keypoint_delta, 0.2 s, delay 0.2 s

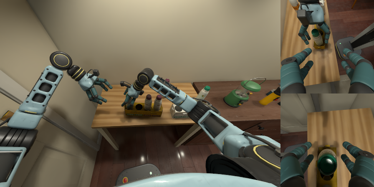R -86 473 369, -51 86 1, 3 0 100, 75, tips 19 -46 131, 19 45 131, -19 45 131, -19 -45 131. L -186 374 328, 57 82 -6, -10 0 -100, 76, tips 19 46 131, 19 -46 132, -19 -46 131, -19 46 131. Base. Head -12 48. Camera 617, 0 75 67, 100 0 0

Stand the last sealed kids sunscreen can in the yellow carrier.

R505455500500499496500499505t500500500i500500500m500501500r500499500 L500500500499500496500500504t500500500i500500500m500500500
